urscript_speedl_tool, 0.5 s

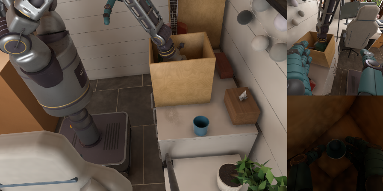R 90 829 931, 22 96 17, 75 -5 -66, 81, tips 0 -55 232, 37 52 235, 0 54 235, -37 52 235. L -145 474 1088, 25 40 -88, -97 4 -25, 202, tips 0 120 232, 37 -117 234, 0 -117 234, -37 -117 234. Camera 889, -9 70 70, 99 13 0

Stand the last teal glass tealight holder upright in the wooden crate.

speedl(in_tool([0.011, 0.002, -0.042, 0.00, 0.00, 0.00]), a=5) # right
rq_move(152) # right
set_thumb([0.000, 0.000, 0.000]) # right
set_index([0.000, 0.002, 0.000]) # right
set_middle([0.000, 0.000, 0.000]) # right
set_ring([0.000, 0.000, 0.000]) # right
speedl(in_tool([0.000, 0.000, 0.000, 0.00, 0.00, 0.00]), a=5) # left
rq_move(0) # left
set_thumb([0.000, 0.000, 0.000]) # left
set_index([0.000, 0.000, 0.000]) # left
set_middle([0.000, 0.000, 0.000]) # left
set_ring([0.000, 0.000, 0.000]) # left
